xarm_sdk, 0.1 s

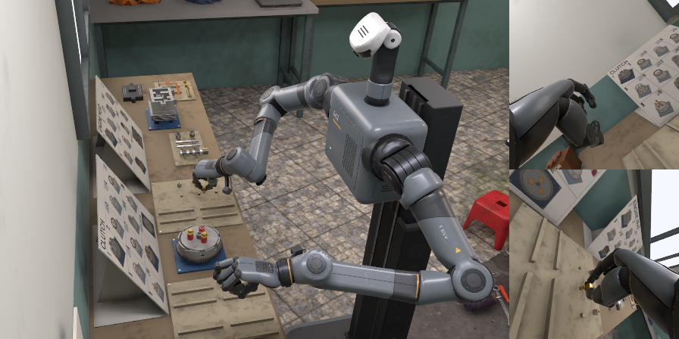R 467 -291 67, -5 -43 -90, 85 -50 19, 0, tips 17 35 123, 25 58 125, 6 44 67, -13 41 60. L 529 306 198, 64 -12 -75, -74 14 -66, 13, tips 17 -26 108, 26 -67 110, 6 -44 75, -13 -40 67. Base. Camera 731 1221 1154, -23 -80 -55, -97 25 4
right.set_servo_cartesian([467.0, -291.0, 67.1, 168.1, 22.6, 54.9])
right.set_gripper_position(0)
right.move_thumb(16.6, 35.0, 123.1)
right.move_index(24.5, 58.3, 124.6)
right.move_middle(5.6, 43.6, 67.4)
right.move_ring(-13.4, 41.4, 59.5)
left.set_servo_cartesian([528.6, 306.3, 197.9, -139.0, -0.2, -100.6])
left.set_gripper_position(117)
left.move_thumb(17.2, -25.7, 108.0)
left.move_index(25.8, -67.0, 109.5)
left.move_middle(5.6, -43.8, 75.0)
left.move_ring(-13.1, -40.1, 66.7)
base.move(0.0, 0.0, 0.0)

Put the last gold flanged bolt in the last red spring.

right.set_servo_cartesian([468.2, -286.0, 69.0, 168.1, 22.6, 56.9])
right.move_thumb(18.0, 39.3, 121.9)
right.move_index(24.5, 53.9, 123.3)
right.move_middle(5.6, 43.6, 67.2)
right.move_ring(-13.2, 40.7, 60.0)
left.set_servo_cartesian([528.6, 306.6, 197.9, -139.0, -0.2, -100.6])
left.move_thumb(17.2, -25.8, 108.0)
left.move_index(26.0, -67.1, 109.5)
left.move_middle(5.6, -43.8, 75.1)
left.move_ring(-13.3, -40.1, 65.9)
